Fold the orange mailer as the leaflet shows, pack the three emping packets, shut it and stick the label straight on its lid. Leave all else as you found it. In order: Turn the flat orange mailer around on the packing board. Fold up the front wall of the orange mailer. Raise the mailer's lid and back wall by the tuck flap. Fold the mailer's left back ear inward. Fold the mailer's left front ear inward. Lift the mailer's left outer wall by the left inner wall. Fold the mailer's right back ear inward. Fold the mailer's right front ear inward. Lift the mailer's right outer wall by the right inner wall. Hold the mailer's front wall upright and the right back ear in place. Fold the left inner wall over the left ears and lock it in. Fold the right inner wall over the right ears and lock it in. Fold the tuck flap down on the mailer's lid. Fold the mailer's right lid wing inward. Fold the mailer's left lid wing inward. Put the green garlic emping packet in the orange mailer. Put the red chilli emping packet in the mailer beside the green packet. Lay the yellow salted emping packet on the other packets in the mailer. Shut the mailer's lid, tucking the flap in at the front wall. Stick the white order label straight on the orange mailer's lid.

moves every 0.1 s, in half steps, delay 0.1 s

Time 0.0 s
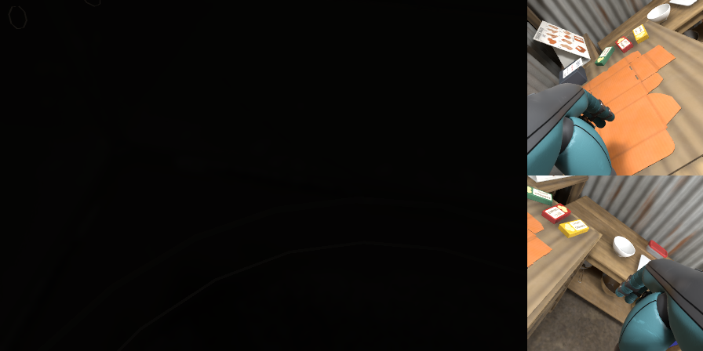C553 R535746381501600500524500597096t515488623i521606624m504606625r487607622e604697304 L423750366500600500477500403096t515512623i521394624m504394625r487393622e383763285

hold
R500496500 L500496500
R500486500e500486500 L500486500e500486500
R500472500e500470500 L500472500e500472500
R500458500e500460500 L499460502e500460500
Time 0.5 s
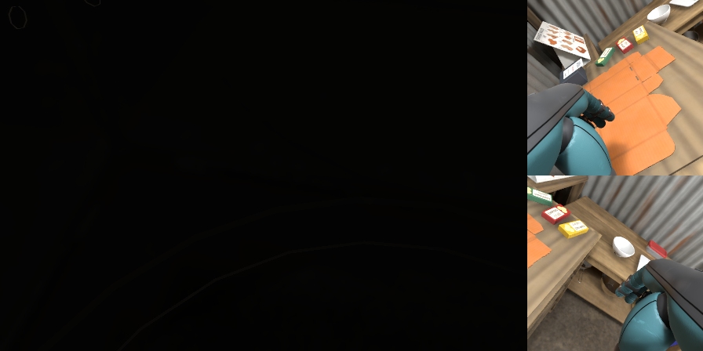C553 R535743381501600500524500597096t515488623i521606624m504606625r487607622e604694304 L423747366500600500477500403096t515512623i521394624m504394625r487393622e383759286

R500450500e498456499 L500450500e498452503
R500450500e498456499 L500450500e498452503
R500456500e500458500 L500456500e499456502
R500460500e500460500 L500460500e500460500
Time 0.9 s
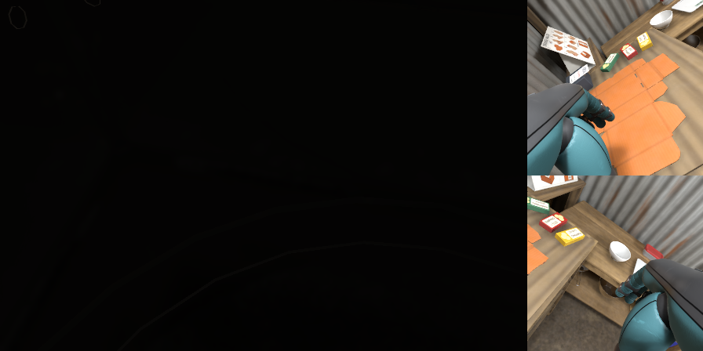C553 R535732381500600500525500597096t515488623i521606624m504606625r487607622e604685303 L423737366500600500477500403096t515512623i521394624m504394625r487393622e382750286

R500460500e500460500 L500458500e500458500
R500458500e500458500 L500458500e500458500
R500458500e500458500 L500460500e501460498
R500458500e500458500 L500458500e500458500
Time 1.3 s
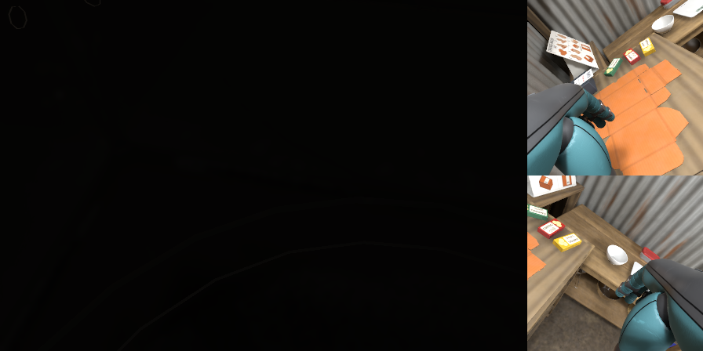C553 R535725381501600500524500597096t515488623i521606624m504606625r487607622e604678303 L423729366500600500477500403096t515512623i521394624m504394625r487393622e382743286

R500460500e500460500 L500460500e500460500
R500462500e500460500 L500462500e500462500
R500462500e500460500 L500464500e501462498
R500462500e500460500 L500462500e501462498
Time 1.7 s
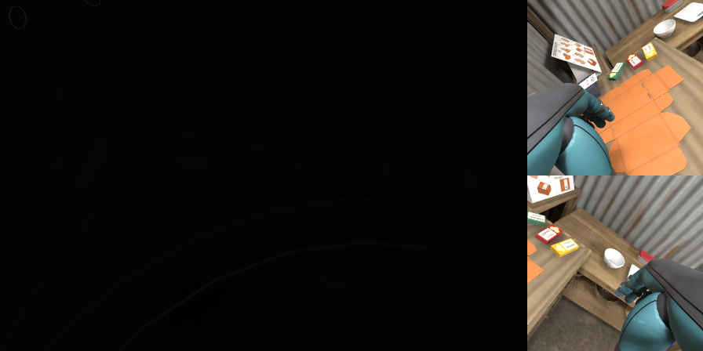C553 R535716381501600500525500597096t515488623i521606624m504606625r487607622e604669303 L423721366500600500477500403096t515512623i521394624m504394625r487393622e382734286

R500470500e501462503 L500468500e502466497
R500482500e501474503 L500482500e503478495
L500494500
hold
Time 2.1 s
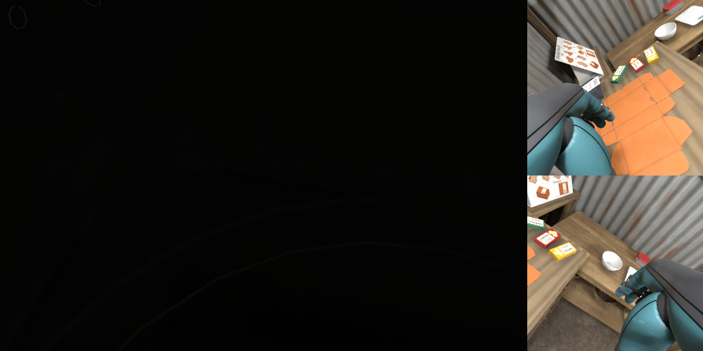C553 R535711381501600500524500597096t515488623i521606624m504606625r487607622e604662304 L423716366500600500477499403096t515512623i521394624m504394625r487393622e383727285

hold
L500498500
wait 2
R496502500500500504500
R487508499497498510500
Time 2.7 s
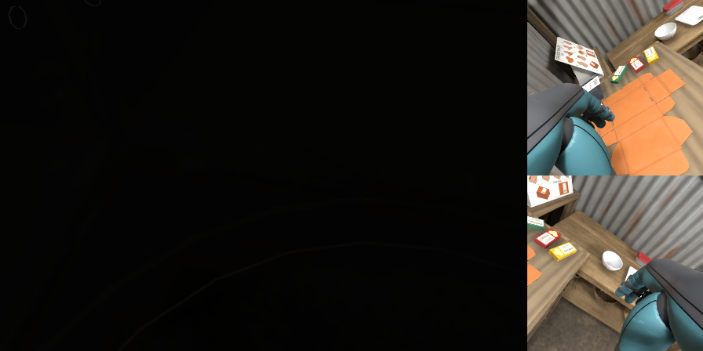C553 R535711381500600500524500597096t515488623i521606624m504606625r487607622e604662304 L423715366500600500477500403096t515512623i521394624m504394625r487393622e383727285

R477516496495496516500
R466522494495496525500
R457524491492496533500
R446524489490496541500e512534507
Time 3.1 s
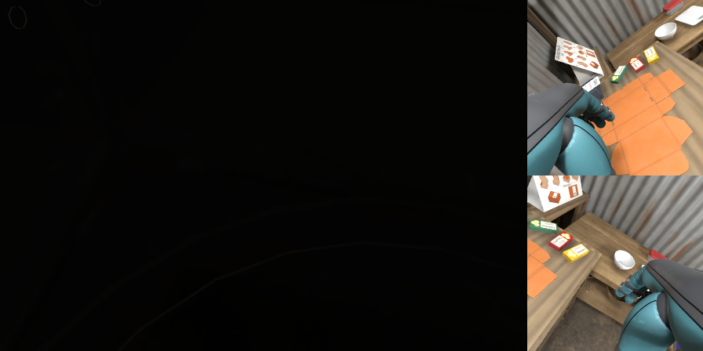C553 R528715380486599496522507597096t515488623i521606624m504606625r487607622e606667305 L423715366500600500477500403096t515512623i521394624m504394625r487393622e383727285

R440522488489496547500e515540506
R435516484486496555500e516548507
R431508482482498561500
R433496483481502568500
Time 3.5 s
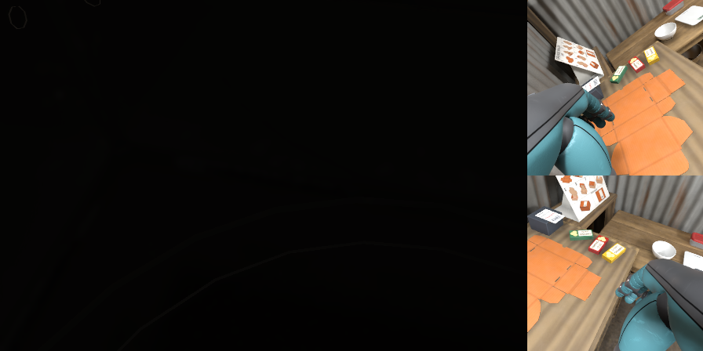C553 R514718377453587486513523596096t515488623i521606624m504606625r487607622e609677307 L423715366500600500477500403096t515512623i521394624m504394625r487393622e383727285

R438486486479506574500
R445472491476510579500e527572493
R458458496472516586500e527574490
R473442502468520593500e525586485
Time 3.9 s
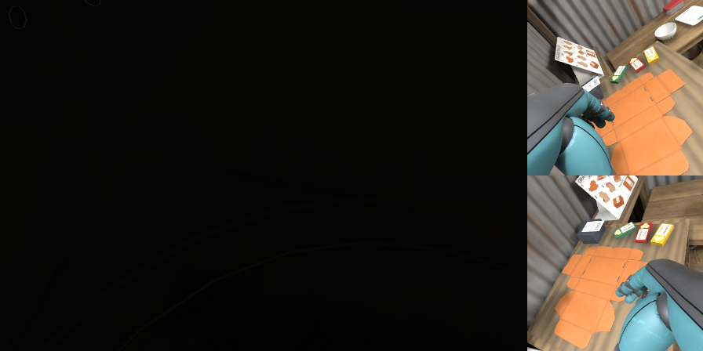C553 R499713374414546479500543590096t515488623i521606624m504606625r487607622e614692306 L423715366500600500477500403096t515512623i521394624m504394625r487393622e383728285

R490432508462522599500e519592483
R508418514455522603500e515590479
R531412518444524609500e510592476
R554406523433522616500e503594472
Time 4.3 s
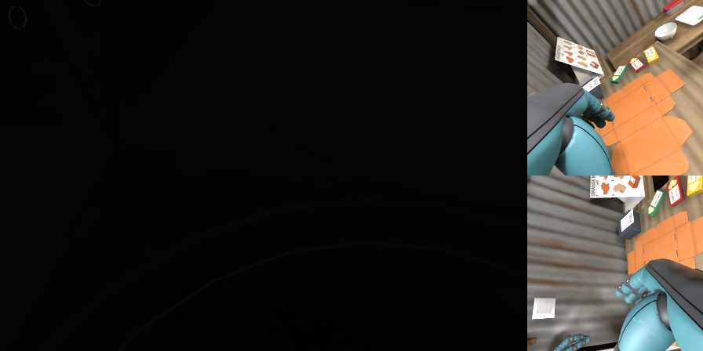C553 R498694376404472492476560576096t515488623i521606624m504606625r487607622e618711302 L423715366500600500477500403096t515512623i521394624m504394625r487393622e383728285

R577416527425520623500
R597436532416516625500
R608466534415510624500
R612498534415506619500e479588462
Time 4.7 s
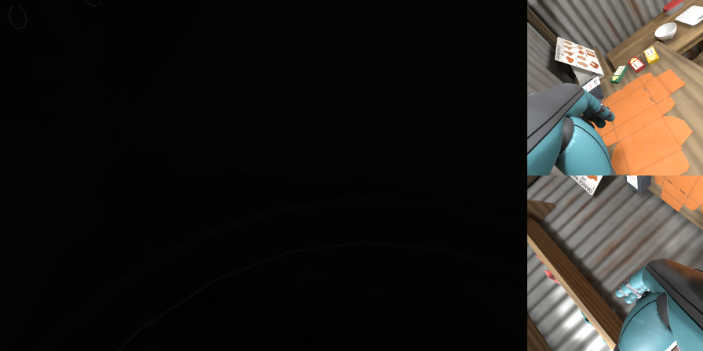C553 R517676384460417538431555547096t515488623i521606624m504606625r487607622e617728295 L423715366500600500477500403096t515512623i521394624m504394625r487393622e383727285

R612530532414504617500e478584459
R608562525415504612500e477578456
R602592516413506607500e478572452
R596618503414508602500e478568447
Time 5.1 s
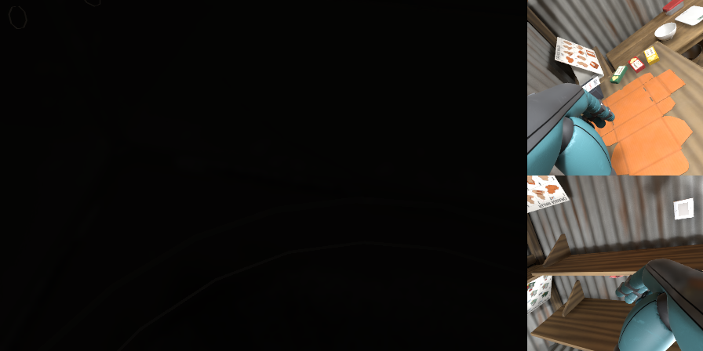C553 R543686392523452584405507530096t515488623i521606624m504606625r487607622e613744286 L423715366500600500477500403096t515512623i521394624m504394625r487393622e383727285

R589636488415512596500e480562444
R578646470417516585500e484556441
R565644453419516573500e485548442
R553638438425516563500e487542443
